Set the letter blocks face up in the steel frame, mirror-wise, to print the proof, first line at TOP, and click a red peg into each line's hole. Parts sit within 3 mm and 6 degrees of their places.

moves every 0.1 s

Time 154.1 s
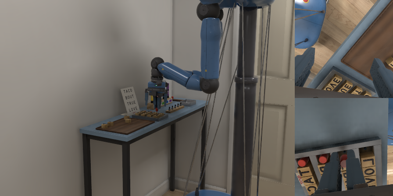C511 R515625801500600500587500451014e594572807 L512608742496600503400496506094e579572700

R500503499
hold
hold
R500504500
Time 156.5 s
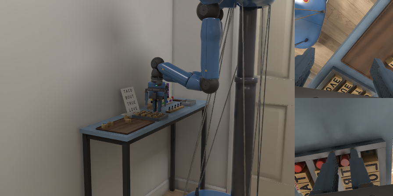C511 R515630800500600500587500450023e595572807 L512608742496600503400496506094e579572700

R501492500
hold
R500500500
hold
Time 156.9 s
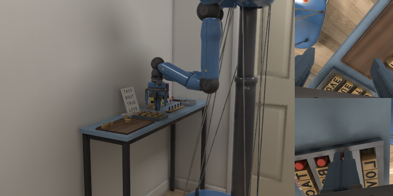C511 R515628800500600500587500450004e595572807 L512608742496600502400496506094e579572700

hold
hold
R500504500
R500507500
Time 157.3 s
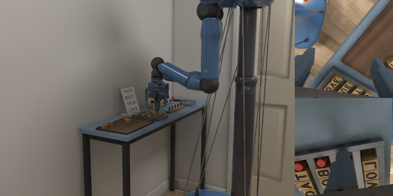C511 R515629800500600500587500450000e594572807 L512608742496600503400496506094e579572700

R500508500
R500509500
R501512500
R501515500
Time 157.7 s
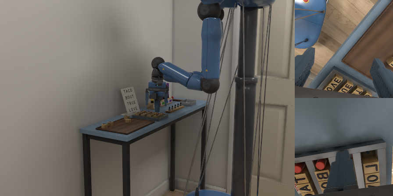C511 R515631801499600500587501450000e594571807 L512608742496600503400495506094e579571700

hold
hold
R500503500
R500494500500500499524
R502487503
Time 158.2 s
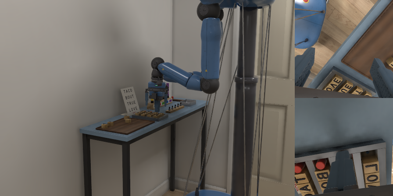C511 R515631801500600500587500450000e594572807 L512608742496600502400496506094e579572700

R505484508500501500500
R512487520500503501500
R517489532500505501500
R523490544500507501500
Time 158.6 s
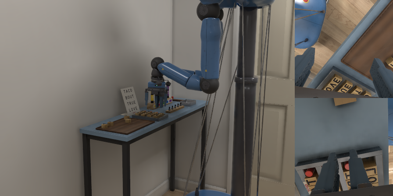C511 R519624809499600500584501446024e599572807 L512608742496600503400496506094e579572700

R526489553501508501500
R528489557501509501500
R529488557501509501500
R529489558502509501500
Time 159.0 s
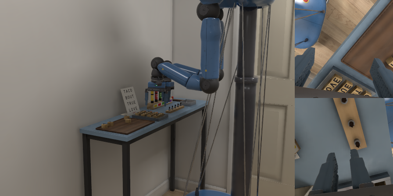C511 R531619833497600500577502436024e606571805 L512608742496600503400496506094e579572700

R529489558503508500500
R528489559502508500500
R527490560502508500500
R526492560503507500500
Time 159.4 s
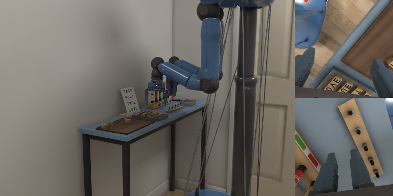C511 R543615859496600502568504427024e603572805 L512608742496600503400496506094e579572700

R525493560503506500500
R524493561502505499500
R522495563501504499500
R517498564501502499500
